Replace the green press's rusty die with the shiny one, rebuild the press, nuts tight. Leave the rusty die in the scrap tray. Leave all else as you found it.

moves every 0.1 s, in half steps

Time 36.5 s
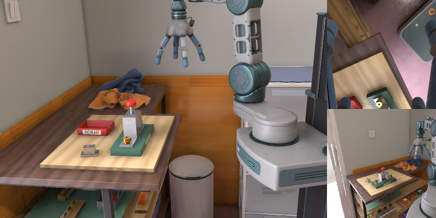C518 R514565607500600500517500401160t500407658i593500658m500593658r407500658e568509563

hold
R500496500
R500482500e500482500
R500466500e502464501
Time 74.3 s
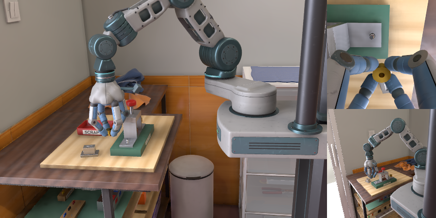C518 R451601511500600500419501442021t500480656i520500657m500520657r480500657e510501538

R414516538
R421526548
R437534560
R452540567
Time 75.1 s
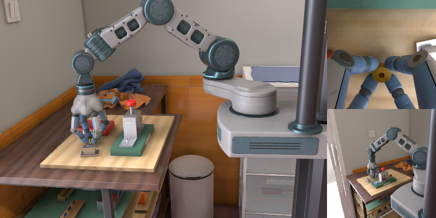C518 R433616530500600500419500442021t500480656i520500657m500520657r480500657e494513544

R502518501
hold
hold
Rt500510495i484499492m500484492r515499492
Rt500503499i495500498m500495498r505500498
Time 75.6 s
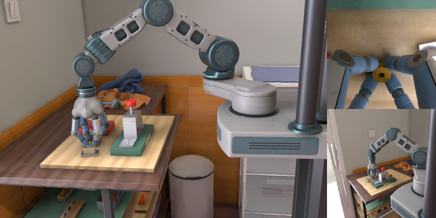C518 R434617530500600500419500442021t500480656i520500657m500520657r480500657e493514544

Rt500499500i501500500m500501500r499500500
Rt500497500i503500500m500503500r497500500
Rt500495500i505500500m500505500r495500500
Rt500491500i509500500m500509500r491500500
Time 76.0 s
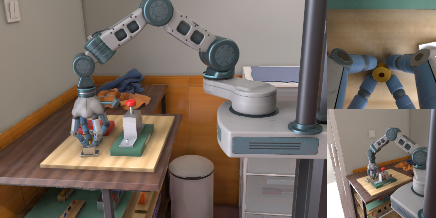C518 R434617530500600500419500442029t500476657i524500657m500524657r476500657e493514544

Rm500507500
Ri505500500
R500496500
R500480500t500500501
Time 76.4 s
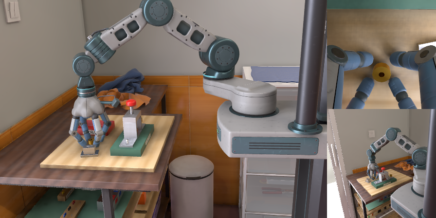C518 R434616530500600500419500442041t500470657i530500657m500530657r470500657e493514544

R500460503
R500440517
R503426535e531474526
R519426552
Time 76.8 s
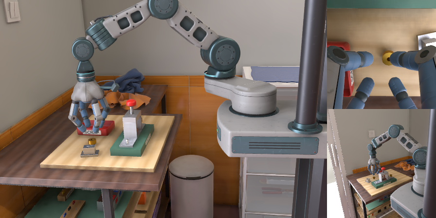C518 R434603535500600500419500442041t500470658i530500657m500530657r469500657e498509547

R537434561
R553446563
R565456560
R576466552
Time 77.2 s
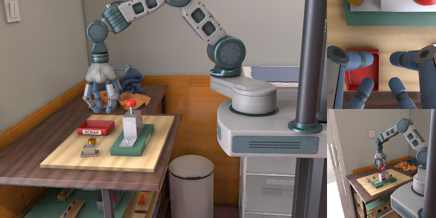C518 R446592548499600500419500442041t500470658i530500657m500530657r469500657e511500555

R583476546
R591488536
R592502524
R580524508
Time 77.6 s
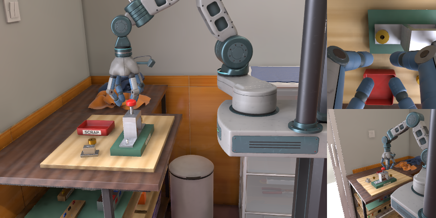C518 R463590554499600500419500442041t500470658i530500657m500530657r469500657e528493560

R562542494
R538546489
R517540490
R504524495
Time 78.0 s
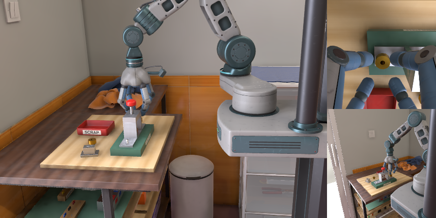C518 R472600553500600500419500442041t500470658i530500657m500530657r469500657e531493559

hold
R500500500
hold
R500504500
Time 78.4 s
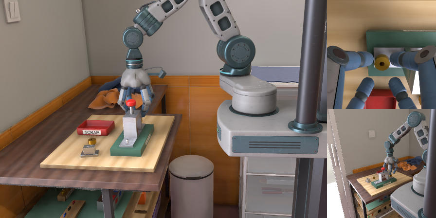C518 R472600553500600500419500442041t500470658i530500657m500530657r469500657e531493559

R500518500
R500532500e487518500
R500534500e488516499
R503528500
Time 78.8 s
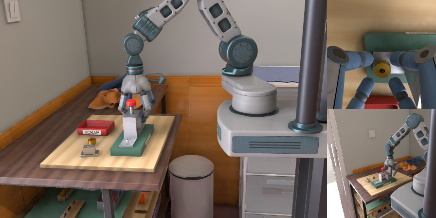C518 R473606553500600500419500442041t500470658i530500657m500530657r469500657e528495559

R501516498
R500506500
hold
Rt500506500i495500501m500495501r505500501
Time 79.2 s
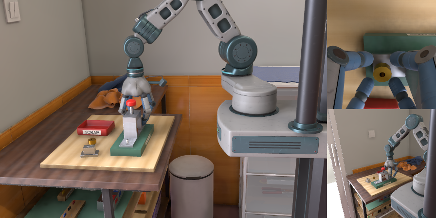C518 R473608553500600500419500442041t500470658i530500657m500530657r470500657e527496559

Rt500502500i499500500m500499500r501500500
Rt500507498i491500497m500491497r509500497
Rt500506500i494500500m500495500r505500500
Rt500505500i496500500m500497500
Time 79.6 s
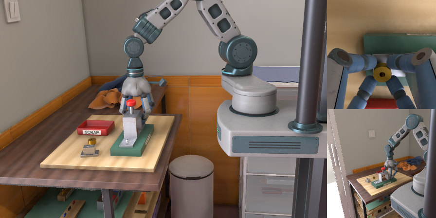C518 R473608553500600500419500442027t500478657i523500657m500523656r476500656e527496559

Rt500503501i498500502m500499502
Rt500499500i496500501m500497501r504500501
Rt500499500i496500500m500496500r504500500
Rt500505498i494500497m500495497r506500497
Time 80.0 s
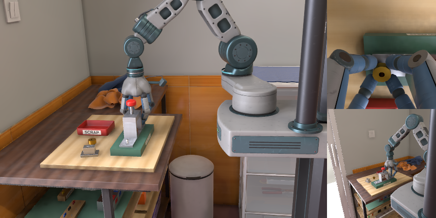C518 R473608553500600500419500442026t500477658i522500658m500522658r478500658e527496559

Rt500510496i488500493m500489494r511500494
Rt500512495i484500491m500486492r515500492
Ri485500492m500486493
Rt500509496i486500493
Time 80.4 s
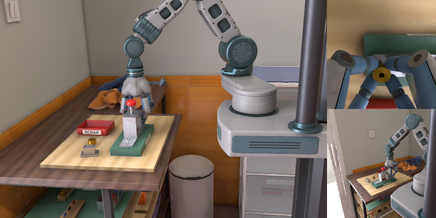C518 R473608553500600500419500442021t500480657i520500657m500521656r480500657e527496559

R498500499
hold
hold
hold
R502478501
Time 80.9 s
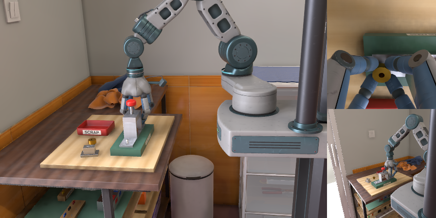C518 R473608553500600500419500442022t500480657i520500657m500521656r480500657e527496559

R510460507
R539472527
R567498548t500510495i485501493m500486493
R579522558498502499500t500512494i483501491m500484492r517501491
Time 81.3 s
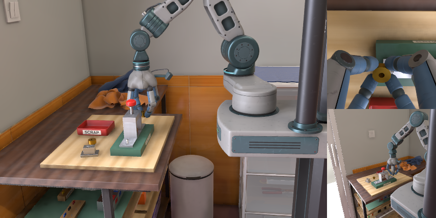C518 R480603558500600500419500442021t500480657i520500657m500521656r480500657e536493561

R579536555t500513493i481501490m500482490r519501490
R566546545t500514493i480501489m500480490r520501489
R549548535i480501489r519501489
R527544521i480501490r519501490
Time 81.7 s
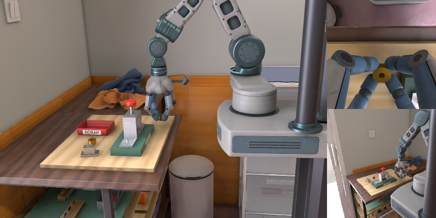C518 R494612568500600500418500442021t500481656i520500656m500521656r480500656e541493565

R511534508
R503520502
Ri480501489r519501489
Rt500509496i487501494m500487494r512501494
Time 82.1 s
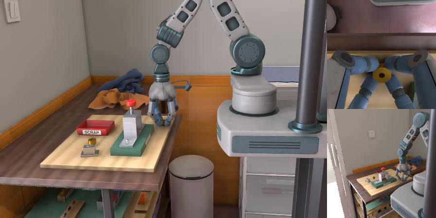C518 R495617569500600500418500442021t500481656i520500657m500521656r480500656e538494566

Ri487501494r512501494
Rt500507497i490501495m500490495r510501495
Rt500503499i496500499m500496499r504500499
Rt500499500i501500500m500501500r499500500
Rt500497500i503500500m500503500r497500500
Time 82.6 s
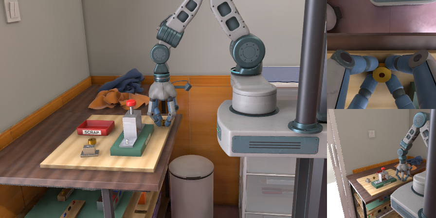C518 R495617569500600500418500442024t500479657i522500657m500522657r478500657e538494566

Rt500495499i505500499m500505499r495500499
Rt500491500i508500500m500509500r491500500
Rm500506501r493500501
Rt500495501
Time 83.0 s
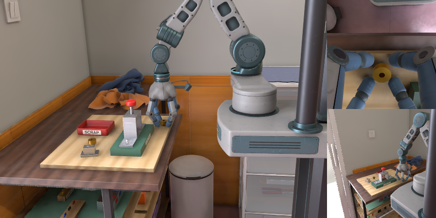C518 R495617569500600500418500442040t500471657i529500657m500530657r471500657e538494566

R500496500t500493501i507500501m500506501r493500501
R501478498t500482500i518500500m500517500r482500500
R498456496t500474500i526500500m500526500r474500500
R489432484500508500500
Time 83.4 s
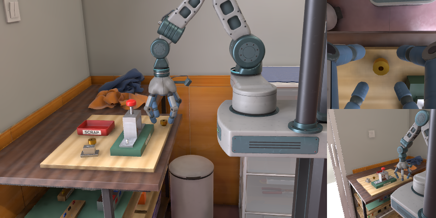C518 R495611569500600500418500443079t500450658i548500658m500548658r452500658e542492566

R478416473500518500500r487500500
R467414457500526500500
R459420444500534500500
R453428437500540500500
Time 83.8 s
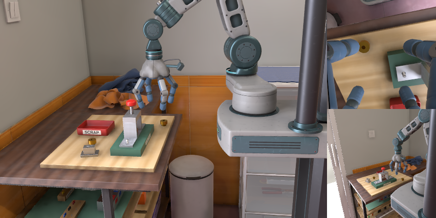C518 R488593559499600500408500462094t500443657i556500657m500556657r444500658e548488563

R449432431498542499500
R446440426498544499500
R442446424500546500500
R446456426500546500500
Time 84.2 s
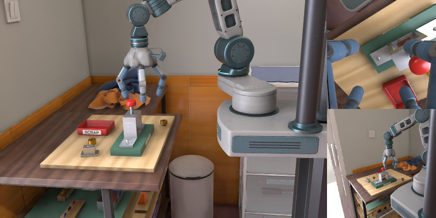C518 R477580543500600500400500494094t500443657i557500657m500556657r444500658e543488559

R449468431498542499500e456512479
R461488445498532499500e459514481
R472504461500522500500e466510485
R486506479500512500500e482502491
